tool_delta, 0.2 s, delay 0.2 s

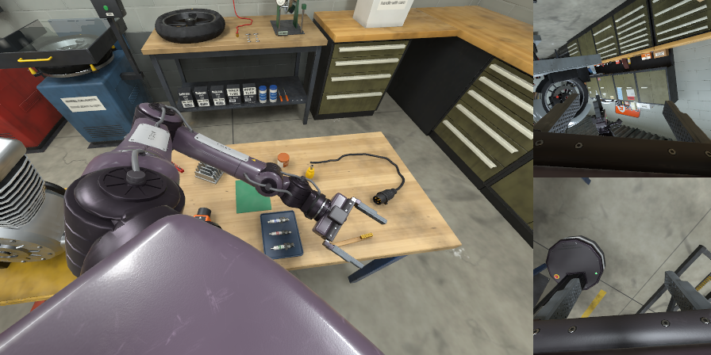R 506 371 -213, 0 100 0, 73 0 -68, 110. L 241 468 166, 81 16 -56, 59 -28 76, 110. Base. Head 43 53. Camera 658, 0 80 61, 100 0 0

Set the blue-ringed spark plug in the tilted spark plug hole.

R500500500500500500500 L558493420470513473500 B500500500
